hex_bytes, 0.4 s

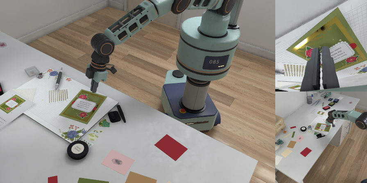R -169 751 862, -22 96 -18, 64 0 -77, 4. Camera 779, 2 65 76, 100 -4 0

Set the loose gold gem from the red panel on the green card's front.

7F980192D8087FE81BF41
